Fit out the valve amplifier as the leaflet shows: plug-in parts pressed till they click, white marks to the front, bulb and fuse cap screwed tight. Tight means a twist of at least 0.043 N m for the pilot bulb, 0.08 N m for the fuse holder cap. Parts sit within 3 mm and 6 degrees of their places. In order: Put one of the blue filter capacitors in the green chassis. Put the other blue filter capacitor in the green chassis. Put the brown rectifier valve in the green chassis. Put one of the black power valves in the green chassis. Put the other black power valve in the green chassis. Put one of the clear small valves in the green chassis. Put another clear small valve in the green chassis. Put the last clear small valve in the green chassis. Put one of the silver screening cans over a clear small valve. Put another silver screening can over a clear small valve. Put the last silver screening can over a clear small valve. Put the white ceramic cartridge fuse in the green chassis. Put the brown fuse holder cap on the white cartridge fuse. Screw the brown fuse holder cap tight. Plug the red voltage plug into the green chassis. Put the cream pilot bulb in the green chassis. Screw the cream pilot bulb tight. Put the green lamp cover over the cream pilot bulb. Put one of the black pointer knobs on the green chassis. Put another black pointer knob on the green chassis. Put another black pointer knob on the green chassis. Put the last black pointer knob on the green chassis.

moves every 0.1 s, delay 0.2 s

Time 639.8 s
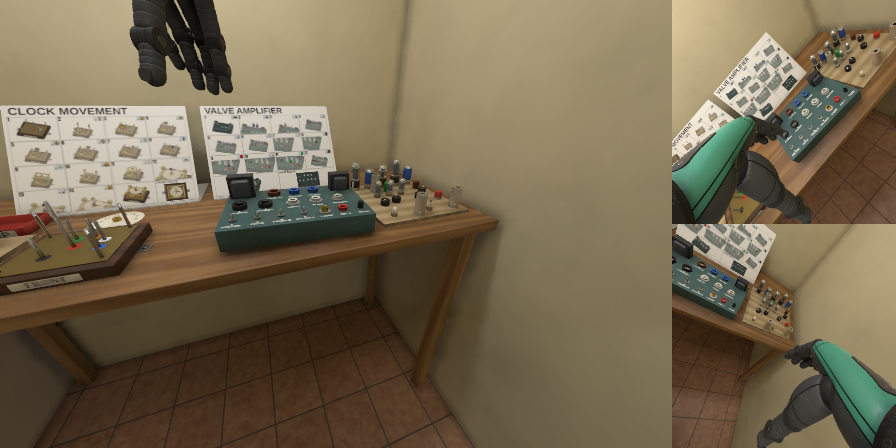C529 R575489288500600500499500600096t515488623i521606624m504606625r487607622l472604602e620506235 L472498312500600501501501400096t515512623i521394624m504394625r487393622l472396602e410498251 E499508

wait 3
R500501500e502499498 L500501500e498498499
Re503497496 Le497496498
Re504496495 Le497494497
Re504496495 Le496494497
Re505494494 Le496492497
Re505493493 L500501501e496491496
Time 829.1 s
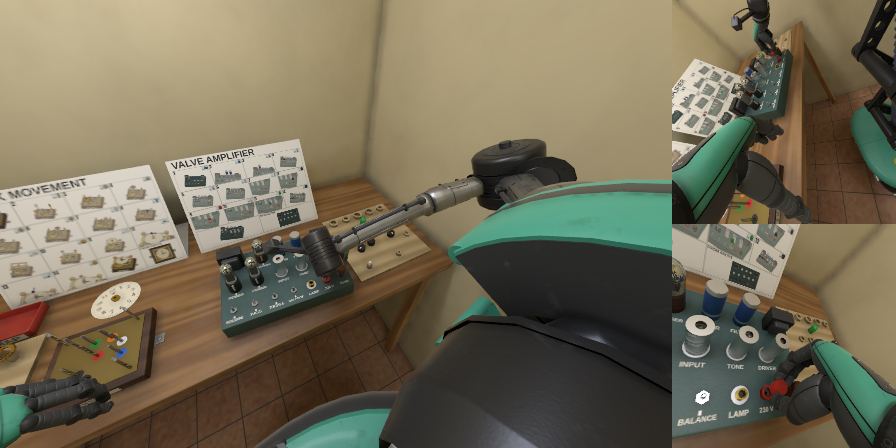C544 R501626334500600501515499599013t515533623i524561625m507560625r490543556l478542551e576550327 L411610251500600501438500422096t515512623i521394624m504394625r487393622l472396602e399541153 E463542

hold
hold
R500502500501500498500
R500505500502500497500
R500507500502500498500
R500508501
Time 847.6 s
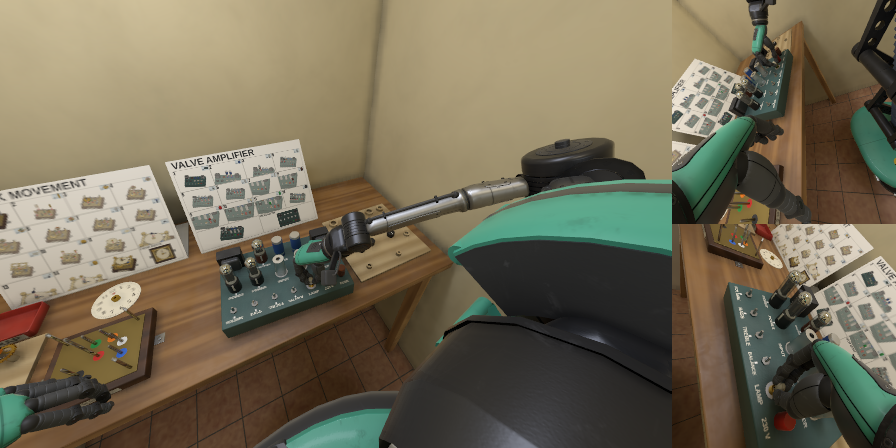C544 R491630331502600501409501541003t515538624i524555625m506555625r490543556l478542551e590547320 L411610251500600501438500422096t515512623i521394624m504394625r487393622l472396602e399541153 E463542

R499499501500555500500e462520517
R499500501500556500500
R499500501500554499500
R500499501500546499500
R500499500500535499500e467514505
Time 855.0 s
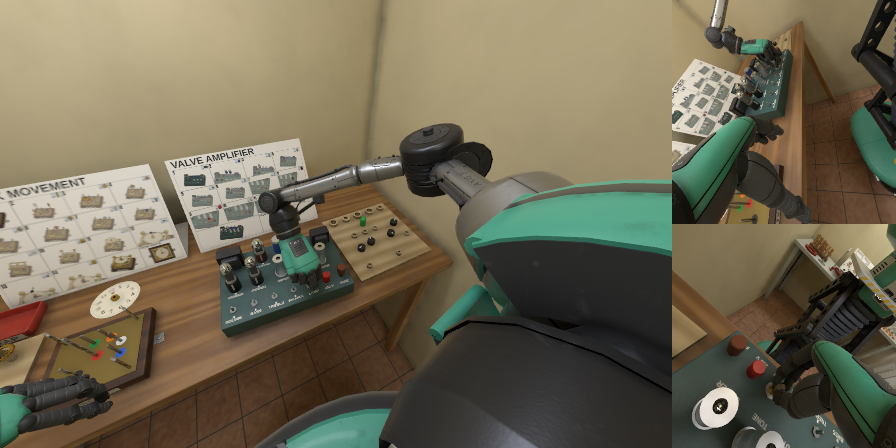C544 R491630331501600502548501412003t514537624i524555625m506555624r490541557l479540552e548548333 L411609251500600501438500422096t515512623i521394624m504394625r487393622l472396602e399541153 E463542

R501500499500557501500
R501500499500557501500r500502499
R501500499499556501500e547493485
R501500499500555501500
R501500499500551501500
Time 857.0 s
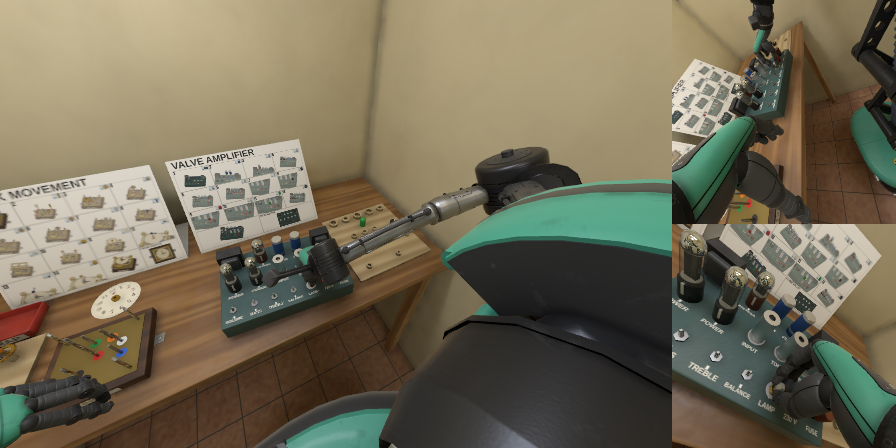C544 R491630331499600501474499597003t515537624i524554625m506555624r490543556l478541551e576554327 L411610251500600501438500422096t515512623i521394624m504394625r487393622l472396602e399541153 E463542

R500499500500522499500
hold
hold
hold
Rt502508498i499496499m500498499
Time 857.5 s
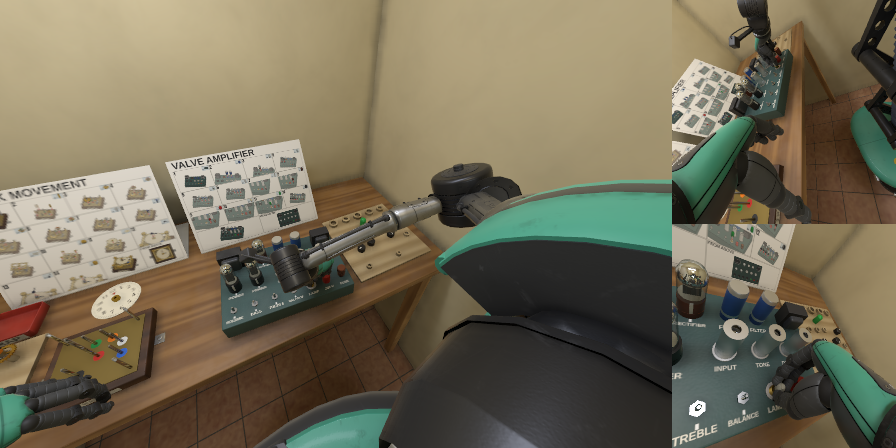C544 R491630330500600501529499596003t515537624i524554625m506555624r490543556l478541551e562561329 L411610251500600501438500422096t515512623i521394624m504394625r487393622l472396602e399541153 E463542

Rt500501500i500499500m500500501
Rt500499500i500501500m500501500
Rt500499500i500502500m500502500
Rt500498499i500502499m500502499
Rt500498500i500503500m500503500
R500500500t501496500i500506500m500505500r500498504l500499503
Rt501497500i499505500
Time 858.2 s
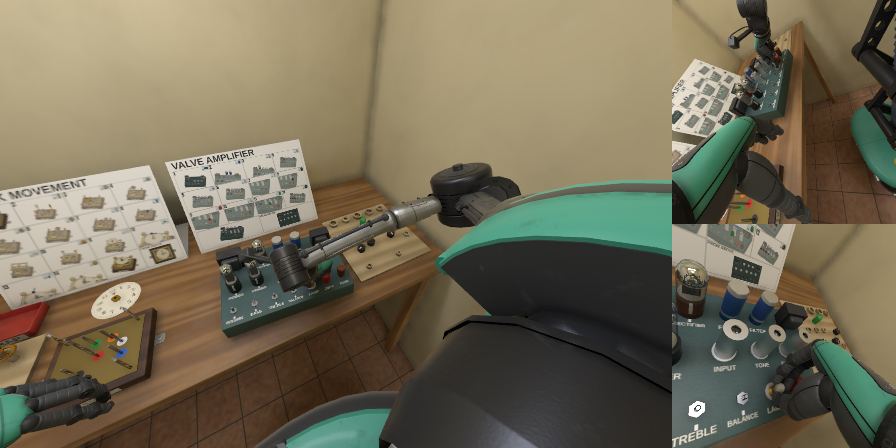C544 R491630330500600501528499596008t514534624i525556625m506557625r490543556l478541551e562561329 L411610251500600501438500422096t515512623i521394624m504394625r487393622l472396602e399541153 E463542

Ri499503500r500498507l501498506
Rm500502500l500499503
R500500500500494500500r500500503l500500503
R500499500500483500500r500500502l500500502
R501499500500470500500r500500502e524485498
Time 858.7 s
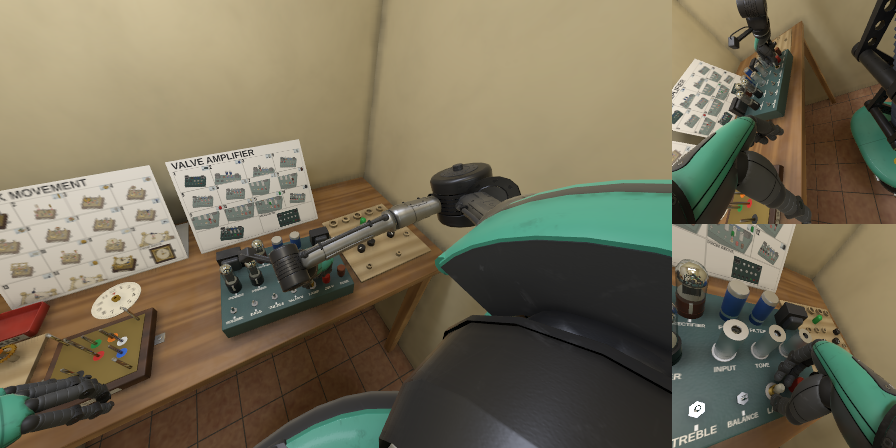C544 R490630331500600501528499596016t515531624i524562625m506562625r490540563l478539556e562561329 L411610251500600501438500422096t515512623i521394624m504394625r487393622l472396602e399541153 E463542

R501500500500456500500r500500502l501500502
R501500500500448500500
R501499500500444500500
R501499500500445500500
R501499499500448501500e531481485
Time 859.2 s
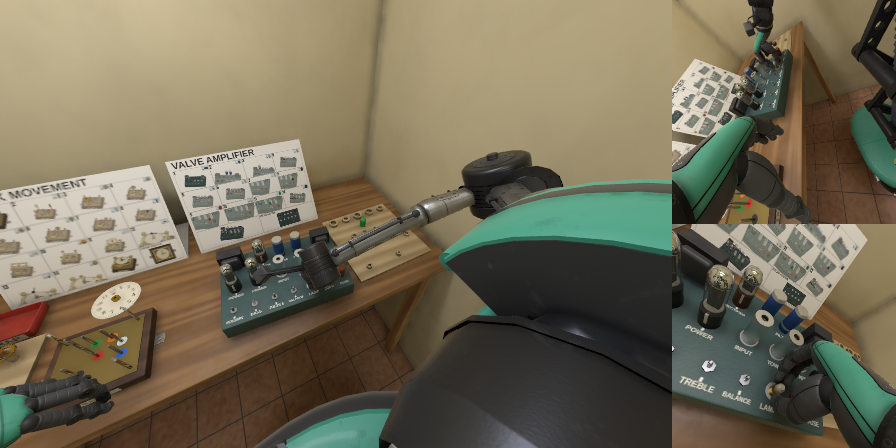C544 R491630331501600501470500595017t515531624i524562625m506563625r490541566l479539559e576554326 L411610251500600501438500422096t515512623i521394624m504394625r487393622l472396602e399541153 E463542

R500500499500453501500
R500499501499459501500
R500499501499464501500
R500499501499467501500e497491503
R500500501500469501500
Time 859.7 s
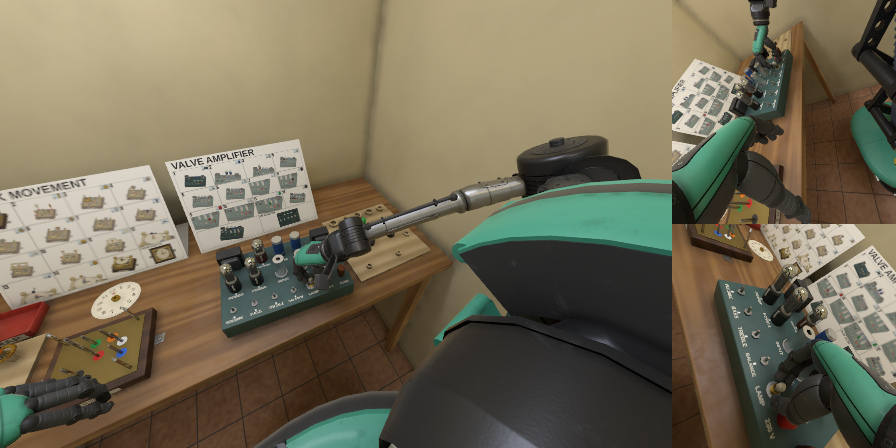C544 R491631330502600501407502537017t515531624i524562625m506563625r490541566l479540559e590546321 L411610251500600501438500422096t515512623i521394624m504394625r487393622l472396602e399541153 E463542

R500499501500469500500
R500499501500467500500
R499499500499465500500
R499500500499460500500
R499500500499452500500
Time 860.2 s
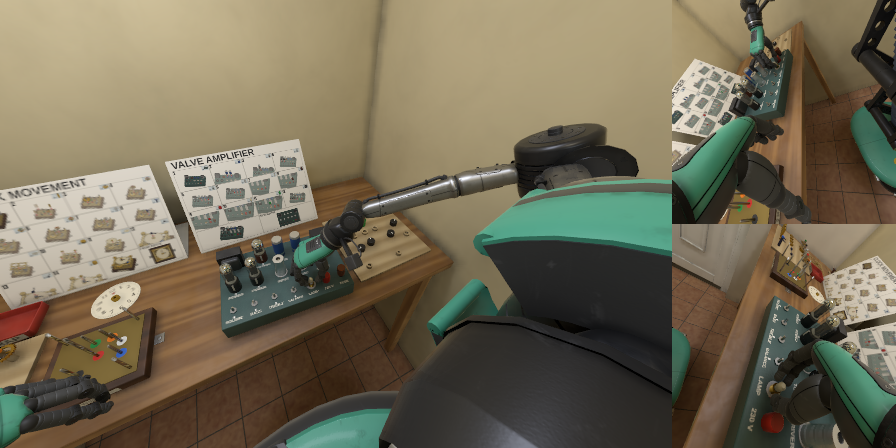C544 R491630331501600502402502480017t515531624i524562625m506563625r490541566l479540559e587543323 L411610251500600501438500422096t515512623i521394624m504394625r487393622l472396602e399541153 E463542

R499499500500446500500
R499499499500444500500e456505516
R499500500500444499500
R500500500500444499500e451502511
R500500500500444499500
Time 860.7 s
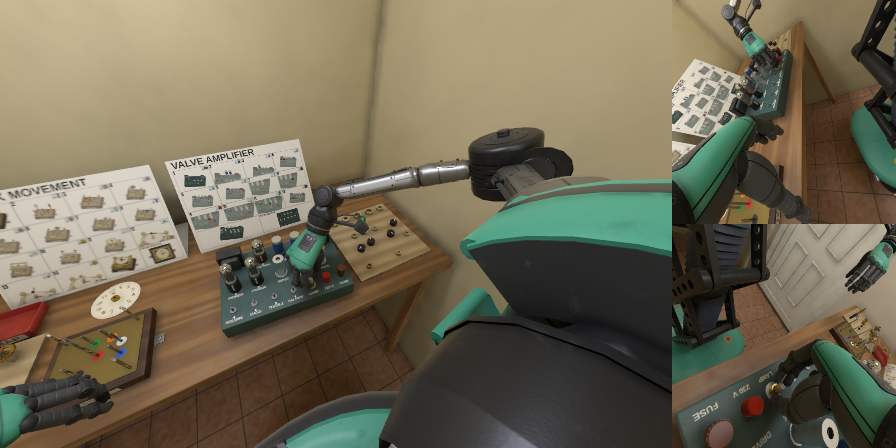C544 R491630331500600502451501413017t515531624i524562625m506563625r490541566l479540559e571547330 L411610251500600501438500422096t515512623i521394624m504394625r487393622l472396602e399541153 E463542

R500499500501444499500e453499505
R500500500501444499500
R500500501501444499500e463495500
R500500501501444498500
R501500501502444499500
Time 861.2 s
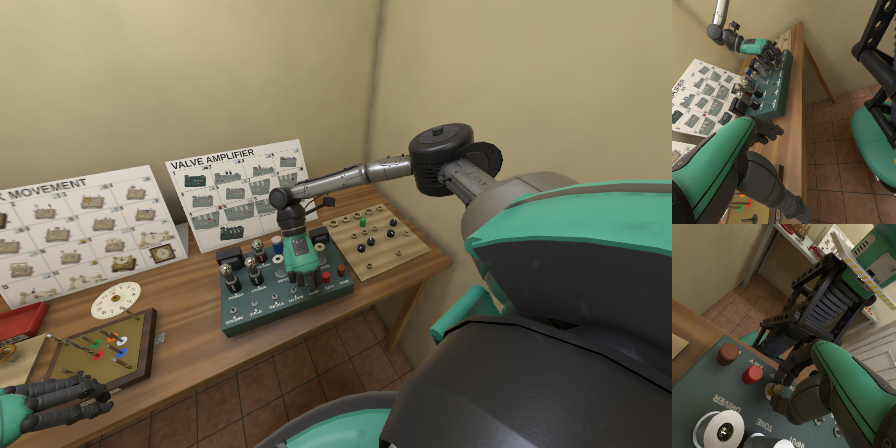C544 R491630330499600501547501412017t515531624i524562625m506563625r490541566l479540559e548547333 L411610251500600501438500422096t515512623i521394624m504394625r487393622l472396602e399541153 E463542

R501500500502450499500e483491499
R500500500502459499500
R500499501501474499500
hold
R500500501501498500500
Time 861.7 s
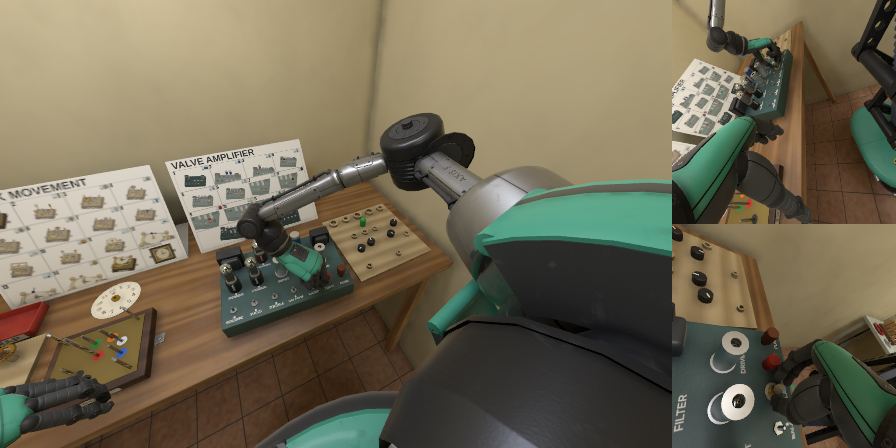C544 R490630331500600501598500483017t515531624i524562625m506563625r490541566l479540559e537544333 L411610251500600501438500422096t515512623i521394624m504394625r487393622l472396602e399541153 E463542

hold
R500500500500500500500
Rt500504500i500496500m500496500
hold
Rt500504500i500496500
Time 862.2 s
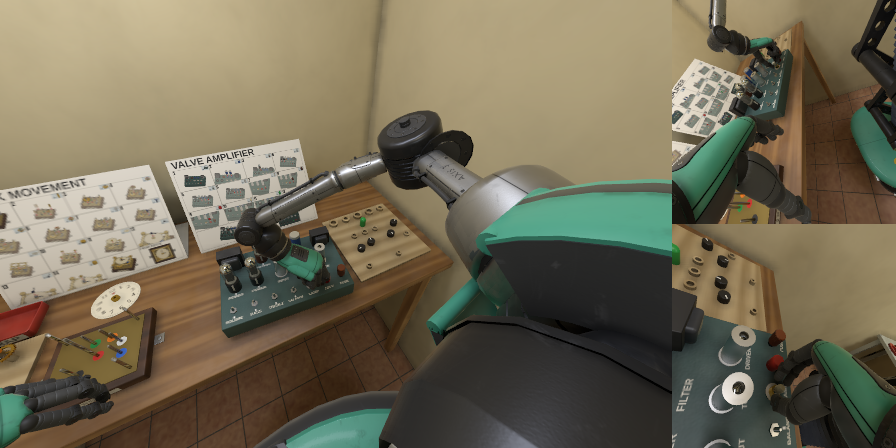C544 R490630331500600501600500492017t515531624i524562625m506563625r490541566l479540559e537543333 L411610251500600501438500422096t515512623i521394624m504394625r487393622l472396602e399541153 E463542

Rt500504500i500496500m500496500
Rt500501500i500496500
Rt500498500i500495500m500496501
Ri500495500m500501500
Rt500504499i499499499m500499499
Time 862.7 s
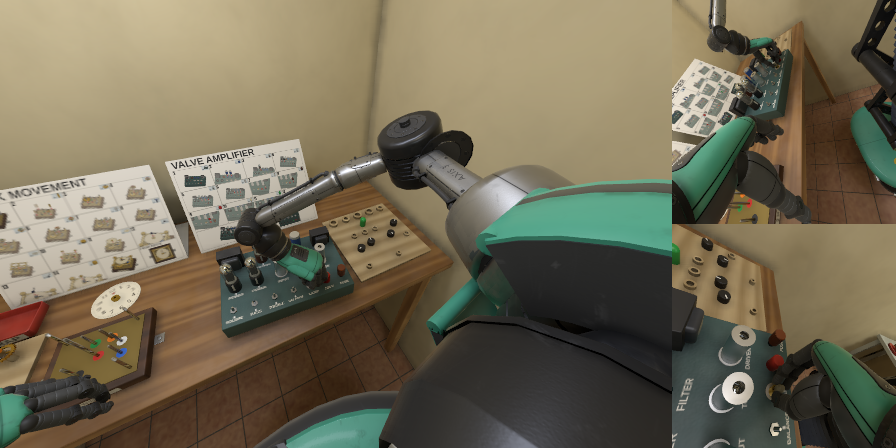C544 R490630331500600501600500492007t515534624i524556625m506557625r490541566l479540559e537543333 L411610251500600501438500422096t515512623i521394624m504394625r487393622l472396602e399541153 E463542

R500500500t500511497i499497498m500497498r500500498l500500498
Rr500500497
R500500500500508500500r500500497l501500497
R501500500500519500500t501509498i499496499r500500497
R501500500500534500500m500496498r500500497l501501498e507505500
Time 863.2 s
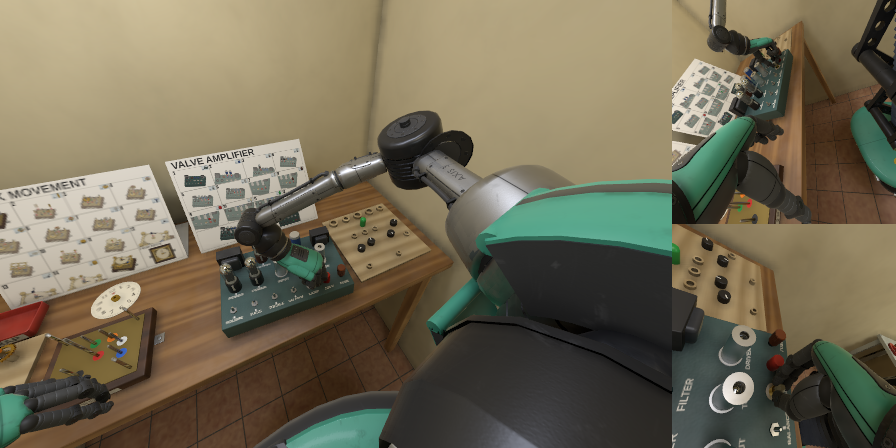C544 R490630331500600501600500491004t515536624i524554625m506556625r490541564l479540557e537543333 L411610251500600501438500422096t515512623i521394624m504394625r487393622l472396602e399541153 E463542

R501500500500546501500i499496498r500500497l500500498
R501500500500554501500t502510497i499496498r500500497l500500498
R501500500500556501500t502511496i498495498m499495498l500500498e527506502
R501500500499556500500t502513496i498494498m499494498r500501497l500501498
R501500499499556500500l500501498
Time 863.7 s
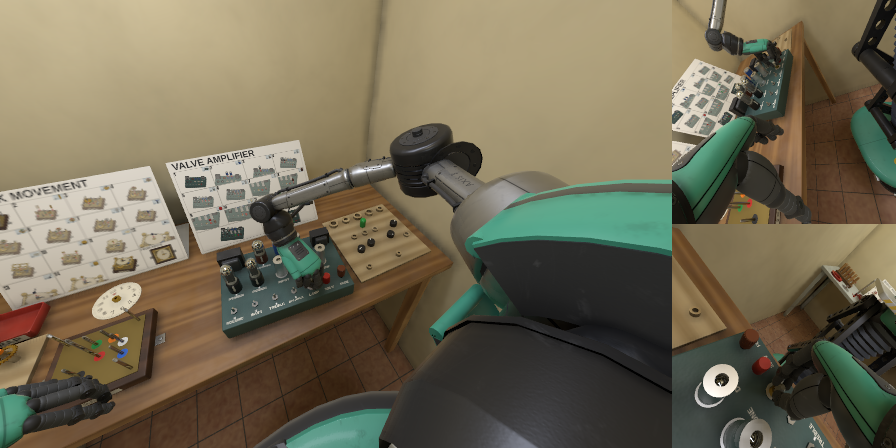C544 R491631331500600502568501427004t515536624i524554625m506556625r490540559l479540554e542547333 L411610251500600501438500422096t515512623i521394624m504394625r487393622l472396602e399541153 E463542

R501500499500556501500m500494497e543500497
R501500499500556501500r500501499l500501499
R500500500500556501500
R500500500500556501500e549495487
R501500500500556501500r499501499
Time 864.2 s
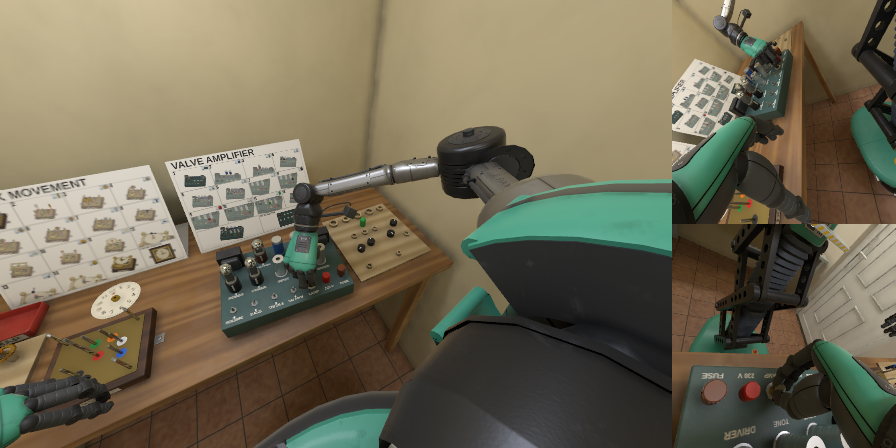C544 R491630331501600501474502403003t515537624i523554625m506556624r490542557l478542551e561547332 L411610251500600501438500422096t515512623i521394624m504394625r487393622l472396602e399541153 E463542

R501500500501555501500
R500501500501549501500
R500501500501542501500e524492488
R500500500500537501500
R500500500500533501500
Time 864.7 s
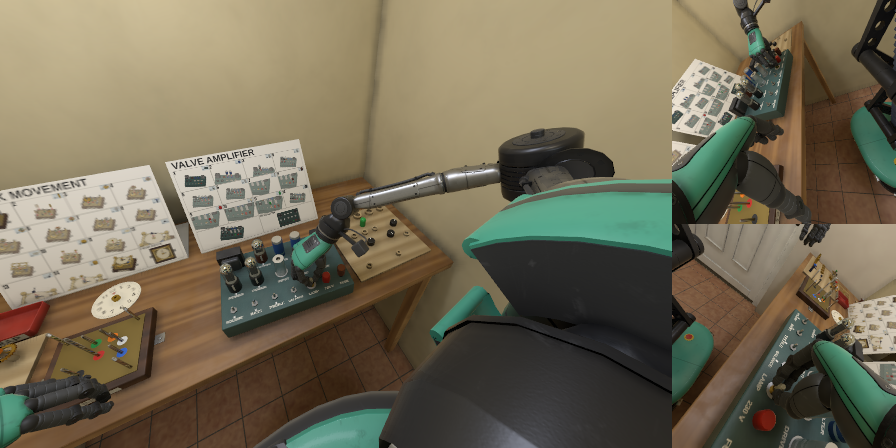C543 R491631331502600501407502464003t516537624i523554625m506556624r490543556l478542551e583545325 L411610251500600501438500422096t515512623i521394624m504394625r487393622l472396602e399541153 E463542

R500501500500531501500
R500501500500531501500t500511496
R500500500500533500500
R500500501500535500500
R500500501501540500500
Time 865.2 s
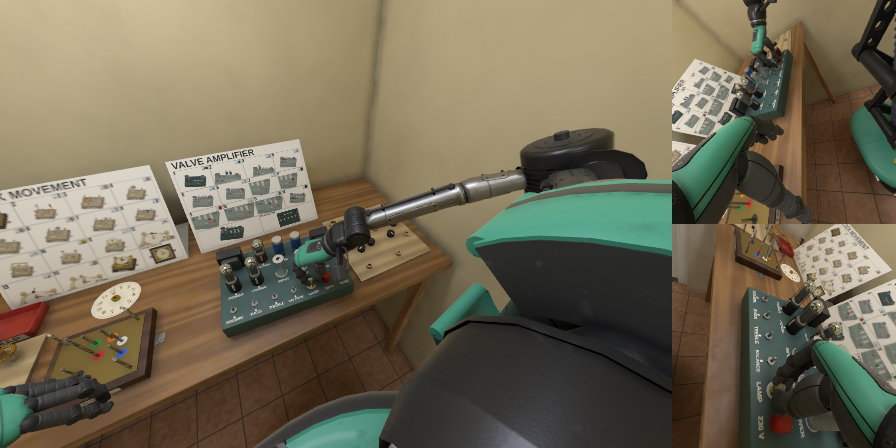C544 R491631331501600501402501522003t515537624i523554625m506556624r490543556l478542551e589544321 L411610251500600501438500422096t515512623i521394624m504394625r487393622l472396602e399541153 E463542

R500500501501545500500
R500500501501551500500
R500500502500554501500e462517517
R500500502500556500500
R500500501500555500500
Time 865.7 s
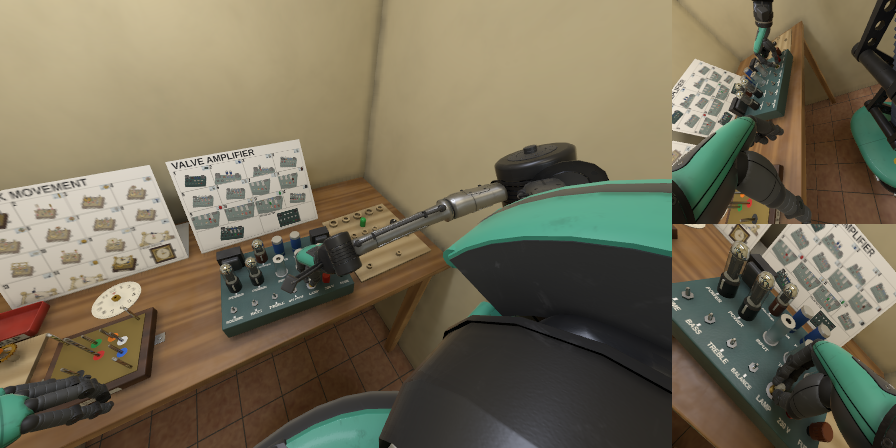C543 R491630331501600501447500585003t515537624i523554625m506556624r490543556l478542551e584550323 L411610251500600501438500422096t515512623i521394624m504394625r487393622l472396602e399541153 E463542

R501500501501548499500
R501500501500537499500e465514504
R501500500500521499500
R501500500500508499500
Rt500510496i499496498m500496498
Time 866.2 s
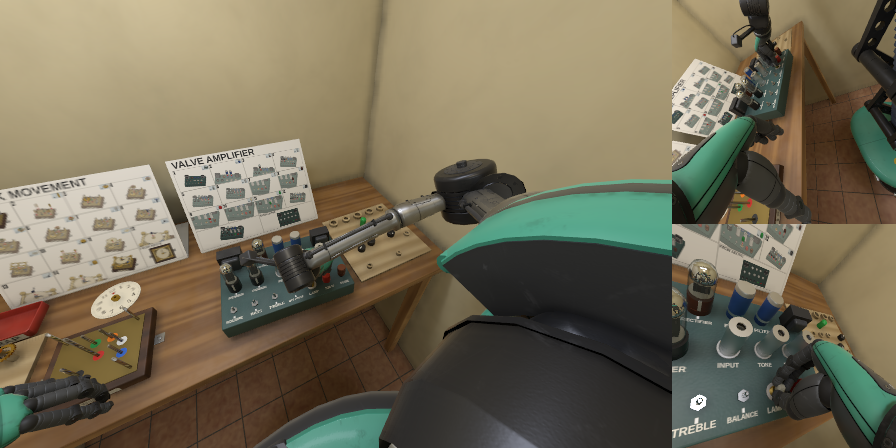C544 R491630331500600501526499597003t515536624i523554625m506555624r490543556l478542551e564560329 L411610251500600501438500422096t515512623i521394624m504394625r487393622l472396602e400541153 E463542

Rt500508497i500497499m500497499
Rt500507498
Rt500503500i500499500m500499500
Rt500499500i499500500m500500499
Rt500499500i499501500m500501500
R501500500t500499500i499502500m500502500
Rt500498500i500503500m500503500
Rt500496500i500504500m500504500
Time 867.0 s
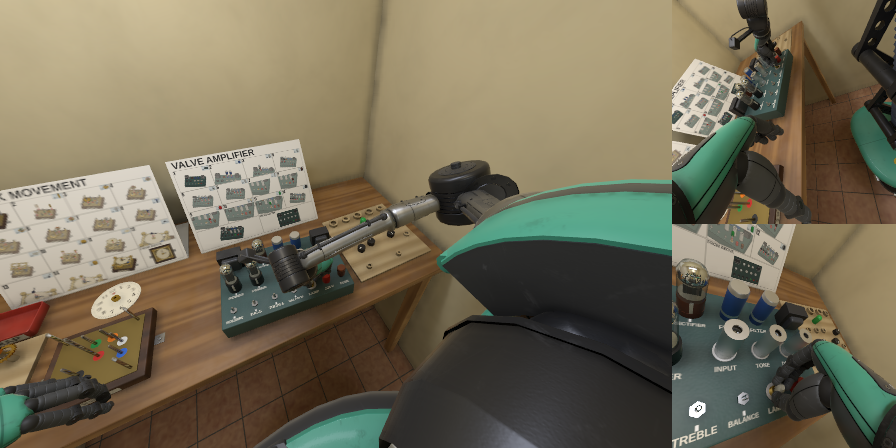C544 R490630331501600502529498596006t515534624i524555625m506556624r490543556l478542551e561560329 L411610251500600501438500422096t515512623i521394624m504394625r487393622l472396602e399541153 E463542

Ri500504500
Rt500499500i500504500r500499502l500499501
Ri500503500m500502501r501497503l500500503
R500500500500498500500r500498506l500499503
R500499500500489500500r500499504l501497504
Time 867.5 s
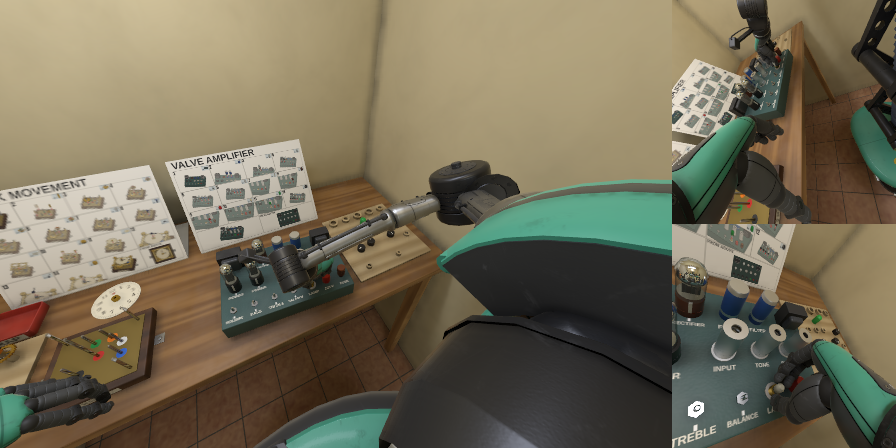C544 R491630331501600501529498596015t515531624i523561625m506561625r490542556l478542551e561560329 L411610251500600501438500422096t515512623i521394624m504394625r487393622l472396602e399541153 E463542

R500499500500477500500r500500503l501498505
R501499500500462500500r500500502
R501499500500451500500r500500502
R501499500500445500500r500500502l500500502e548475487
R501499500500444500500r500500502
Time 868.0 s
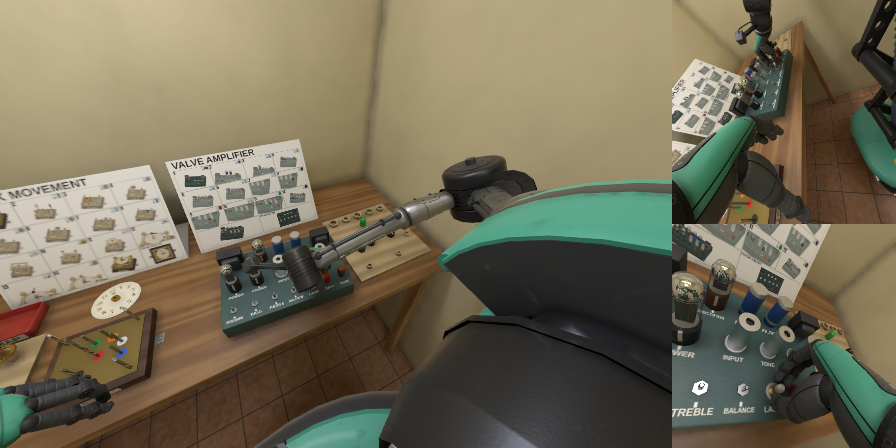C544 R491630331501600501498499600016t515531624i523562625m506562625r490540563l479539558e569557328 L411610251500600501438500422096t515512623i521394624m504394625r487393622l472396602e399541153 E463542

R500499500499446501500r500500502
R500500500499449501500
R500499500500455501500
R500499501500461501500e506487498
R500499501499466501500
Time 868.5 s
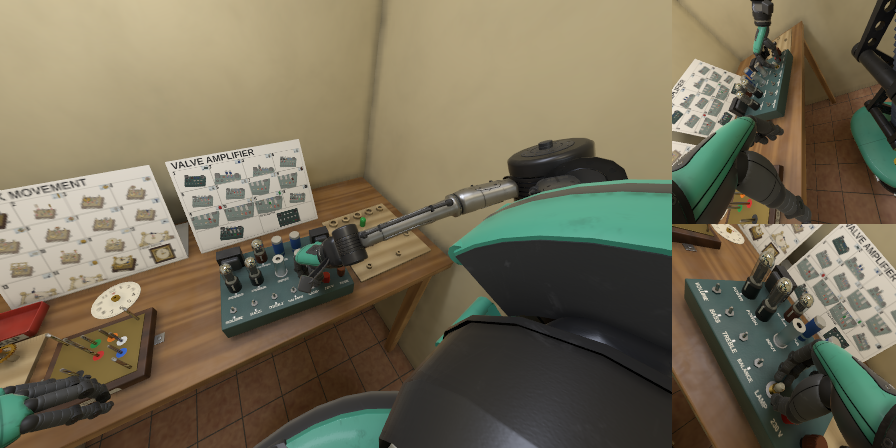C544 R491631330502600501417501556016t515531624i523562625m506562625r490540566l478539560e588547321 L411610251500600501438500422096t515512623i521394624m504394625r487393622l472396602e399541153 E463542

R500499502499468501500
R500499501499469500500
R499499501500469500500
R499499500500467500500e489508506
R500500500500463500500
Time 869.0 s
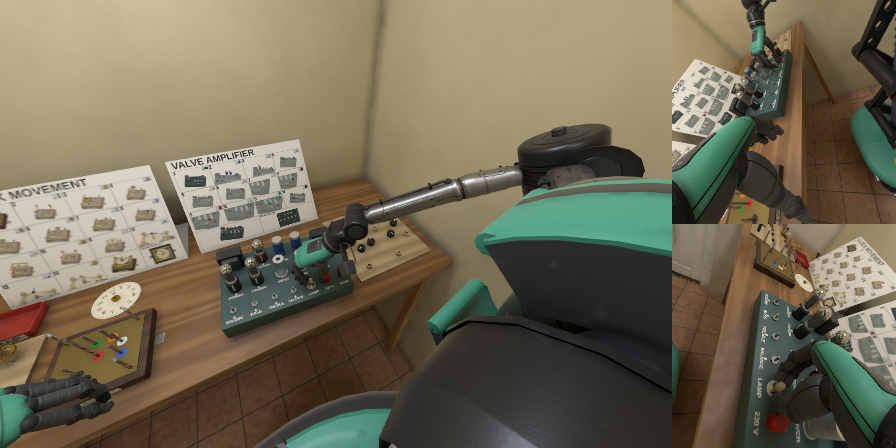C544 R491631331502600501400502496016t515531624i523562625m506562625r490540566l478539560e588543322 L411610251500600501438500422096t515512623i521394624m504394625r487393622l472396602e399541153 E463542

R500500500499455500500
R499499500499448501500
R499499499499445500500e457506517
R499500500500444500500
R499499501501444499500
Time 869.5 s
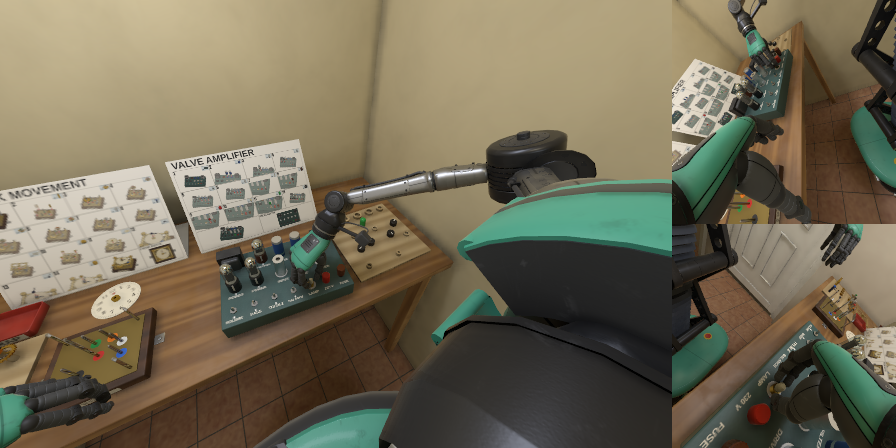C544 R491631331501600501428501430016t515531624i523562625m506562625r490540566l478539560e577547327 L411610251500600501438500422096t515512623i521394624m504394625r487393622l472396602e399541153 E463542

R500500500500444499500e452503509
R500500500501443499500
R500500501501443499500e455497504
R500500501501444498500e458492502
R500499501502444498500
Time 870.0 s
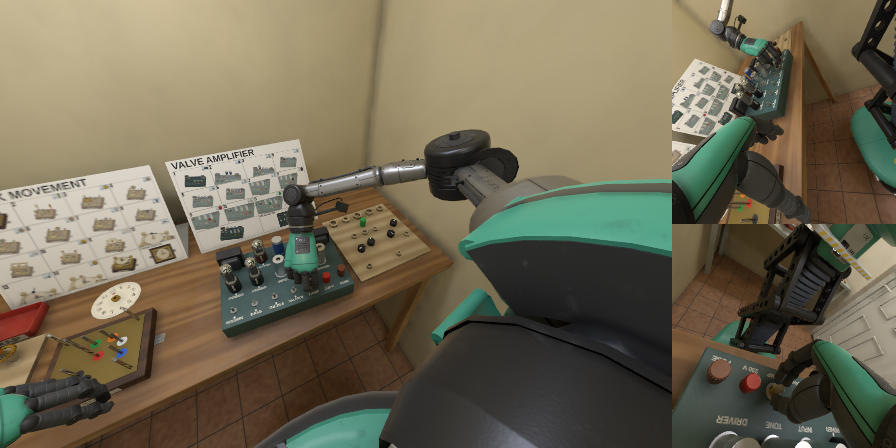C544 R491631331499600501520501402016t515531624i523562625m506562625r490540566l478539560e554549333 L411610251500600501438500422096t515512623i521394624m504394625r487393622l472396602e399541153 E463542

R500499501502443499500e472489499
R500499501501447499500
R501500501501455499500
R501500501502468499500
R500500501502483499500
